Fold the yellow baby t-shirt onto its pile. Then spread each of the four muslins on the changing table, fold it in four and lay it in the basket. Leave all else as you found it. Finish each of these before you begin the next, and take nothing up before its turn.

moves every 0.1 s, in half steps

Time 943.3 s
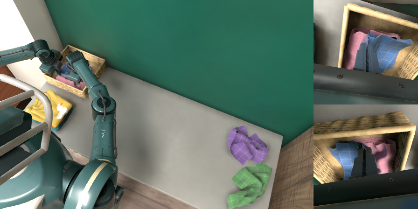C561 R423771435489597519465514408003e466708359 L394769440504599514537486592002e328705395

R500500500
R500502500 L500500500498500501500
R498506496499500503500 L499506498496500502500
R497510493496500506500 L498514496496500502500
R497512493497498508500 L498518494494500502500
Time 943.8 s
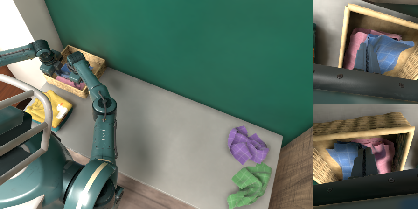C561 R423772434487597518464513407003e467709359 L394771440503599512537488592002e329706395

R497514493497498508500 L498516494494500502500
R499514492497498508500 L498516494494500502500
R497512493497500508500 L498516496494500502500
R498506494498500505500 L499510498
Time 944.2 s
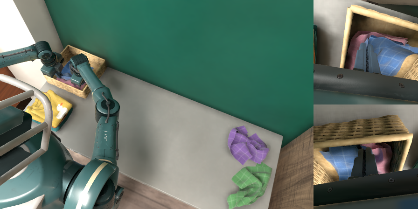C561 R422775433481597516465509407003e469711359 L393774439501600508538492592002e330707395

L499504498
hold
hold
hold
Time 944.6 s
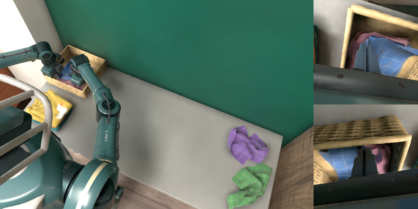C561 R422775432480597516465508407003e469712359 L393775439501600507538493592002e330707395

R500502500498500501510 L500500500498500501510
L500502500498500501511
R499502498498500501500 L500502500498500501500
R498500496498500501500 L499500498498500501500
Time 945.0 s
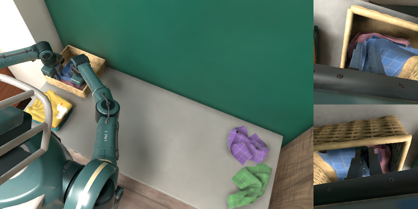C561 R422776432480597515465507407013e469712359 L393775439501600506538494592013e331708396

R497500493496500502500 L499500498496500502500
R495500489 L499500498
R494500485497498503500 L498500496496500502500
R494500481 L498498494
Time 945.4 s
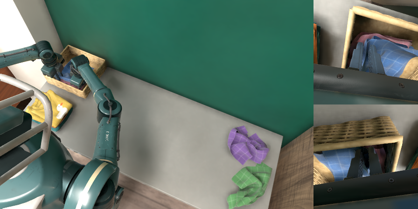C561 R421775429478597512465504406013e470712359 L393775438500600503538497593013e331708396

R493498483497500503500 L498498496498500501500
R495496489 L498498496498500501500
R498488494 L499490498
R501478497500500500503 L502480499500500500503e499486503
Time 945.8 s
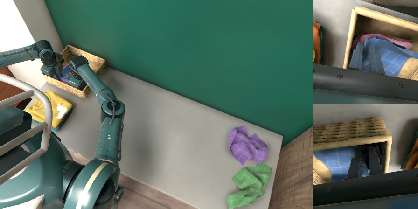C561 R420774427477597512465503406013e473713358 L393773438499600502538498593013e331707396

R500464500 L500466500
R500452500501500497500 L500452500
R500440500 L498442501502500499500
R500438500501500497500 L499440503
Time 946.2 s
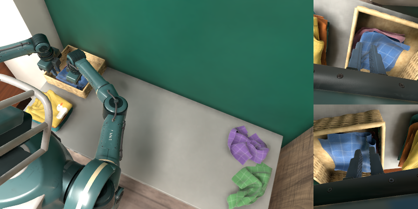C561 R420762427478597512465504406016e476708359 L393762438500600504538497593016e330703396

R500460500 L501460502
hold
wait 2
R500500500
hold
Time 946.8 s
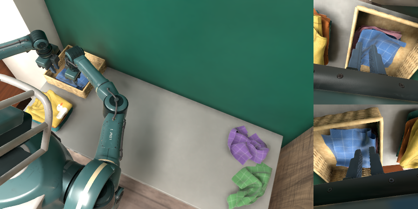C561 R420759427479597512465504406016e476705360 L393759438500600504538497593016e330701396

R510482493501494497505 L500484496502500499505
R528450479502482490500 L501458491504500498500
R544434470503474488506 L503442488505500496505
R549442466503472488500 L503446486503500497500
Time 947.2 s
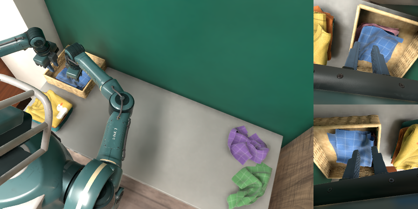C561 R425751423483598512476508403025e484700360 L393752436501600506538494592024e328699395

R551458467502470488500 L503456486503500497500
R551474467500470489500 L503468488
R551486467501468491504 L503476488501500497500
R551490467501468491500 L506480489500500496500
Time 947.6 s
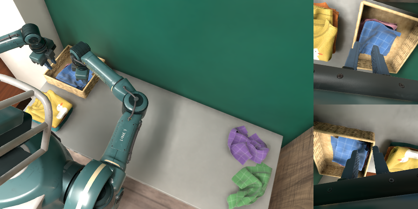C561 R436744416488599511499511401029e496696357 L394744433504600508537492592024e326697395

R554490468500468489500 L507480486500500496503
R554492468498470490500 L507480486501500497500e495486498
R554492468499470492503 L507482486501498497500
R554492468499468492500 L508484488501498497500
